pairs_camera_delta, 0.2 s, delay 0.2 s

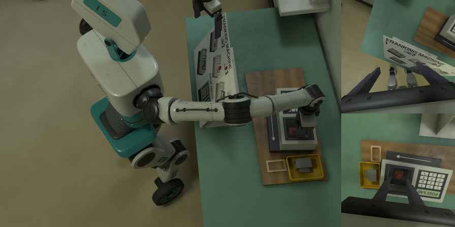R 510 53 1549, 11 44 89, 2 -90 44, 49. L 151 -364 1599, 11 45 89, 56 71 -43, 128. Base. Camera 2385, -11 -45 -89

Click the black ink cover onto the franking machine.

R: position x=+1 y=+0 z=-2 rotation rx=+0.0 ry=-0.1 rz=+0.0 grip=-13 | L: position x=+3 y=+0 z=+0 rotation rx=+0.0 ry=-0.2 rz=+0.1 | base forward=+0 left=+0 turn_left=+0.0
